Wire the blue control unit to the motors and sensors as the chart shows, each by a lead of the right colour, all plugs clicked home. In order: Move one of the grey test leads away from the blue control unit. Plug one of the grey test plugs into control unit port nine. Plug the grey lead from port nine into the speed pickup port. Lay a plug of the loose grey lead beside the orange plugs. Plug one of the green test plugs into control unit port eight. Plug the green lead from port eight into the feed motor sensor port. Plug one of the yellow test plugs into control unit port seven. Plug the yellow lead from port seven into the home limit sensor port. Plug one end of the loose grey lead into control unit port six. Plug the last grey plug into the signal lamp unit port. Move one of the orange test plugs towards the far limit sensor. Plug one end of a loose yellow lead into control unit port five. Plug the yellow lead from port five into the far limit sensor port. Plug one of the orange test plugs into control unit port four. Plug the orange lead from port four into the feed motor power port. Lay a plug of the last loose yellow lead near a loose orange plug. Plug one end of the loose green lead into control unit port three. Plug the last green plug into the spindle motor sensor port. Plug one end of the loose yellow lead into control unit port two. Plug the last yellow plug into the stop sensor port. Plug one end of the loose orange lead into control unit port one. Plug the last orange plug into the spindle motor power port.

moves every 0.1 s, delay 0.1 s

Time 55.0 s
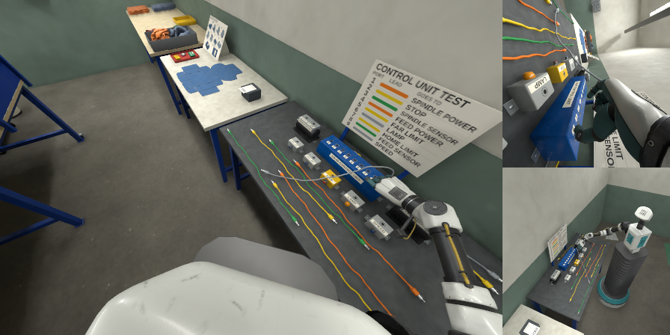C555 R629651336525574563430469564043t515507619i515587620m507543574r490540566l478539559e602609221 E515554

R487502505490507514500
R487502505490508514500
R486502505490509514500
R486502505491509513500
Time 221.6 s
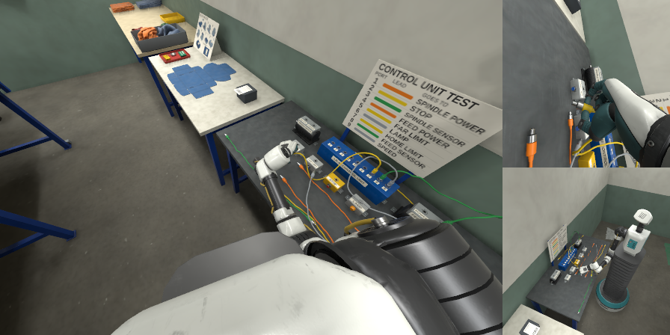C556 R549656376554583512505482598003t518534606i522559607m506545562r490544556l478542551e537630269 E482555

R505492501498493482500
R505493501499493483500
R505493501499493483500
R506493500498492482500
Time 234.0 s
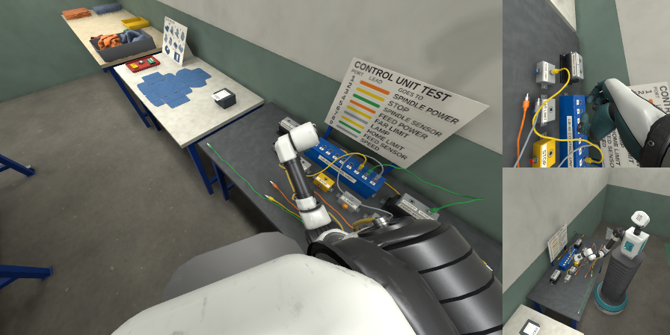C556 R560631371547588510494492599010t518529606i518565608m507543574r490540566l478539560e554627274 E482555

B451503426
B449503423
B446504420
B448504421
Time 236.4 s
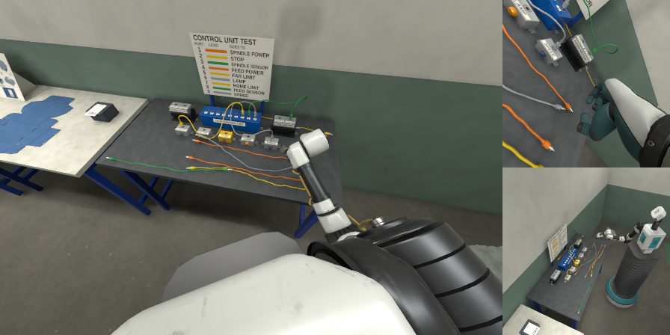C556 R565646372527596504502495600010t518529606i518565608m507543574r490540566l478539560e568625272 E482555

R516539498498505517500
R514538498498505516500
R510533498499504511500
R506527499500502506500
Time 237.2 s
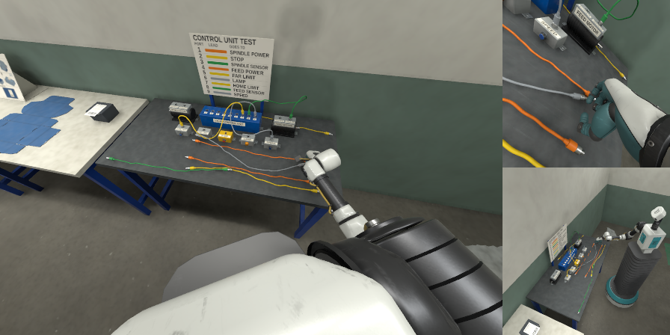C556 R572672371500600500511500599010t518529606i518565608m507543574r490540566l478539560e580621266 E482555

hold
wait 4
R498499500
hold
hold
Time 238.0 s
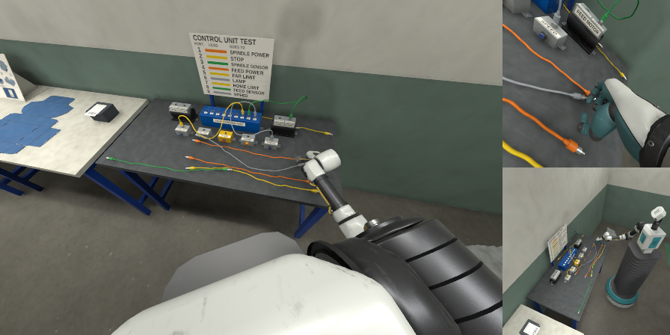C556 R572672371500600500511500599010t518529606i518565608m507543574r490540566l478539560e580621266 E482555

hold
R499492499
R499486500
R498482502500498500500
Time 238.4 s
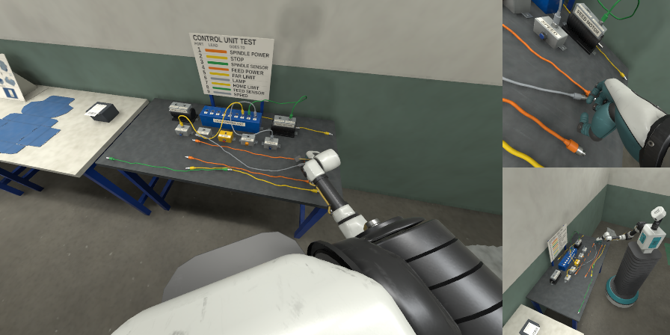C556 R572671371500600500511500599010t518529606i518565608m507543574r490540566l478539560e581620266 E482555

R497483504500495500500
R496487508500491500500
R494493511500487500500
R493496513500484500500
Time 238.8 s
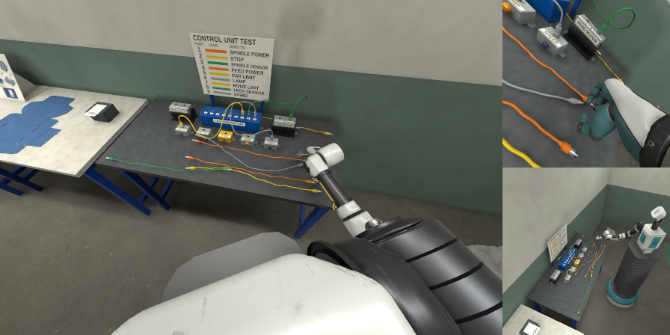C556 R571665373500600500504500600010t518529606i518565608m507543574r490540566l478539560e583618269 E482555

R493498514500483500500
R493501513500484500500
R494504511500487500500
R495508507500491500500
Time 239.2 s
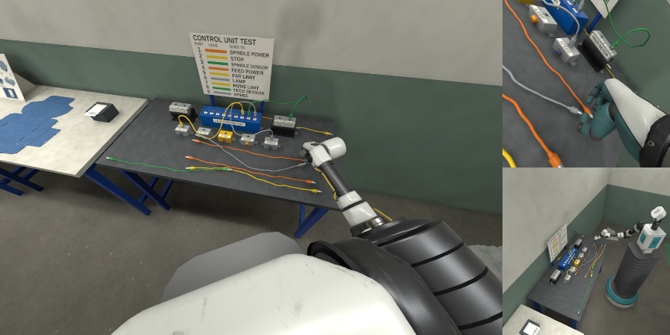C556 R568665379500600500478500598010t518529606i518565608m507543574r490540566l478539560e582617276 E482555

R497512503500495500500
R498514500
R499512500
R499506499
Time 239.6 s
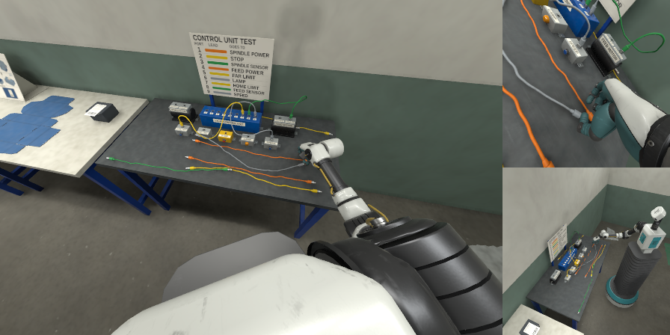C556 R567670380500600500472500596010t518529606i518565608m507543574r490540566l478539560e580617278 E482555

hold
hold
hold
hold
R500505500
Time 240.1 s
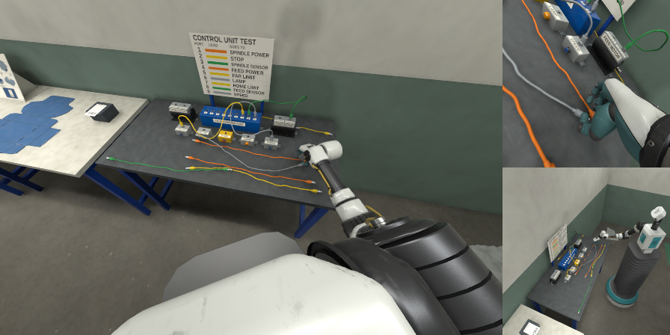C556 R567672380500600500472500596010t518529606i518565608m507543574r490540566l478539560e579618278 E482555

R501511500500499500500
R501514499
R500514499
R499513499
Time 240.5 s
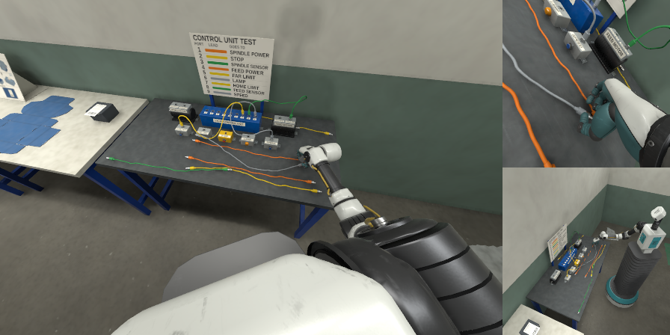C556 R568677380500600500471500596010t518529606i518565608m507543574r490540566l478539560e577619278 E482555

R499510499
R500506500
R500504500
hold
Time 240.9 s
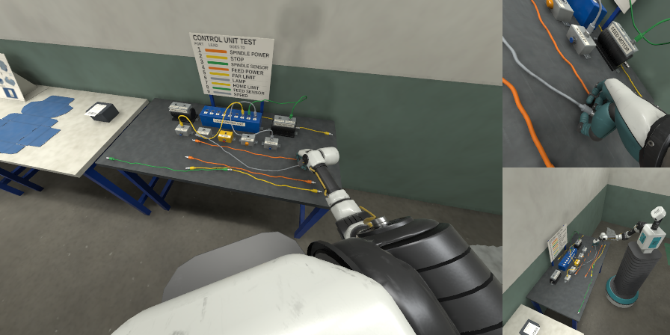C556 R568682381500600500471500596010t518529606i518565608m507543574r490540566l478539560e575619279 E482555

hold
Rt500505500i500495500
hold
Ri501495500
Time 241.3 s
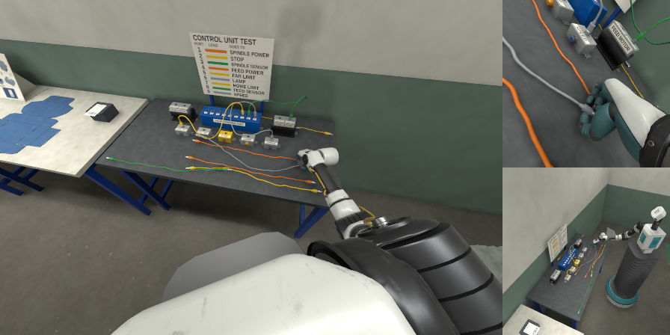C556 R568682381500600500471500596009t518530606i518565608m507543574r490540566l478539560e575620279 E482555

Ri501494499
Rt500502498i501495497
Rt501512493i502486492m500500497r500500497l501500498
Rt503522487i505479486
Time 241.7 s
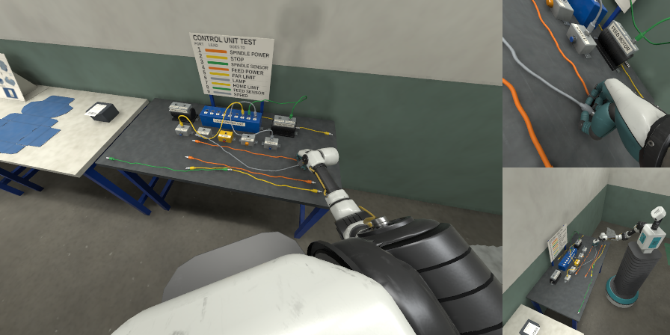C556 R568682381500600500471500596004t518533606i518560608m507543574r490540566l478539560e575620279 E482555

Rt503523486i505478485m500500497r500500497l501500497
Rm500500497r500500497
Rm500500497r500500497l500500498
Rm500500497r500500497l500500498
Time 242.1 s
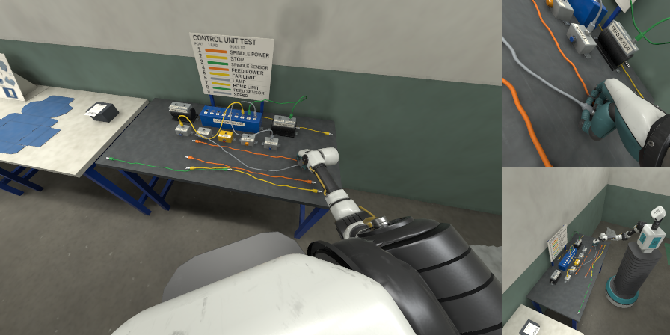C556 R568682381500600500471500596001t518535605i518559607m507543570r490540562l479539557e575620279 E482555

R499500499i505478485m500500497r500500497l500500498
hold
Rt503522486i505477485m500500497r500501498l500501498
hold
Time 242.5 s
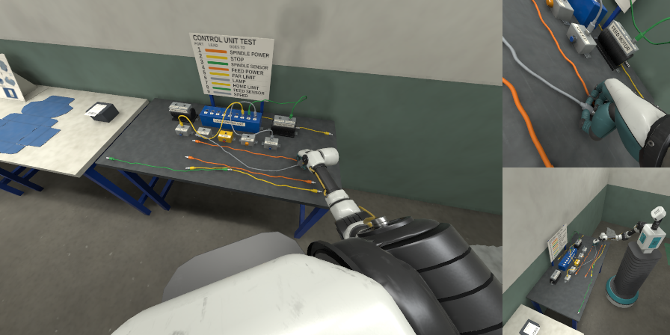C556 R568682381500600500471500596001t518536605i518559607m507543566r491540559l479540554e575620279 E482555

hold
R504498497m500501498r499501498l500501498
R509497494
R516496490500503499500
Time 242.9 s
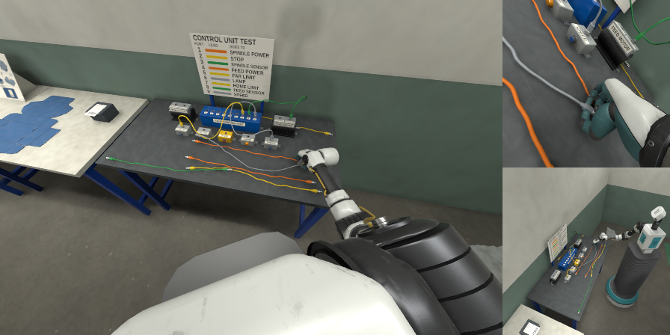C556 R569682380500600500471500596001t518536605i518559608m507544563r490541557l478541552e577619278 E482555

R521496488500507500500m500501500r500502499
R525497486500510500500
R527497486500512500500
R527498485500513500500
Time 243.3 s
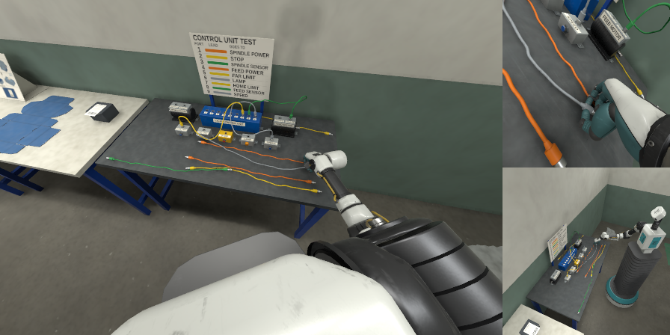C556 R579681375500600500482500598002t518536605i518559608m507545563r490543556l478541551e585617272 E482555

R527498485500513500500
R527498485500512500500
R528497485500512499500
R527498485500512499500
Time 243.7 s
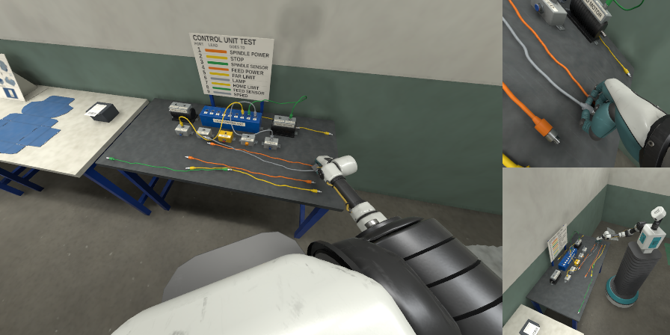C556 R589681369500600500498500600002t518536605i518559608m507545563r490543556l478541551e591614267 E482555

R524499486500511500500
R519499489500507500500
R514500492500503500500
R509500495
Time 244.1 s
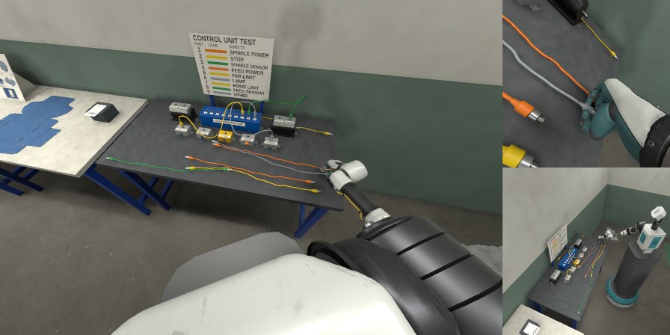C556 R599681364500600500513500599002t518536605i518559608m507545563r490543556l478541551e597609262 E482555

R506500496500501499500
R503500498
hold
hold
